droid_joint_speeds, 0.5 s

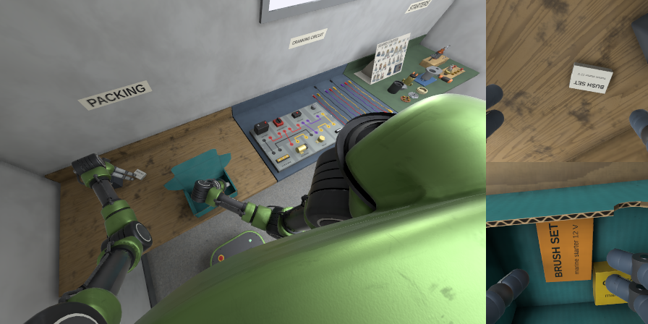R joints -38 -2 95 -40 -106 -57, 425 -58 58, 21 1 -98, -4 100 0, 63, tips 0 -40 146, 12 41 146, -12 39 146. L joints 12 28 72 -9 -60 -145, 709 340 164, 15 -19 -97, 76 65 -1, 104, tips 0 61 145, 12 -60 147, -12 -60 147. Torso joints 781. Base. Camera 92 -31 919, 43 -24 -87, -48 -88 0

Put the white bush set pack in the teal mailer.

[-0.04, -0.25, 0.48, -0.06, 0.16, 0.17, 0.49, 0.000, 0.000, 0.000, 0.000, 0.003, 0.002, 0.000, 0.001, 0.002, 0.00, 0.16, -0.25, 0.03, 0.09, -0.11, 0.17, 0.000, 0.000, 0.000, 0.000, 0.000, 0.000, 0.000, 0.000, 0.000, 0.000, 0.000, 0.000, 0.000]
